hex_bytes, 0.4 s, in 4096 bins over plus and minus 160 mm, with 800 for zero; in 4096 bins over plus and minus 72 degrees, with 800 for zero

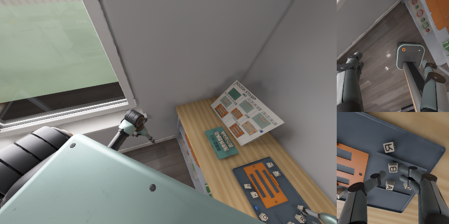R 710 778 -114, 0 100 0, 61 0 -79, 28, tips 0 -23 145, 12 22 147, -12 22 146. L -162 690 290, 0 100 0, 92 0 -39, 126, tips 0 75 145, 12 -74 147, -12 -74 147. Base. Camera 844, 0 81 58, 100 0 0

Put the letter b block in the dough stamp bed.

7F080193C806803800C6B800800800800800800800800800800800800800800800000800800800800800800800800800800800800
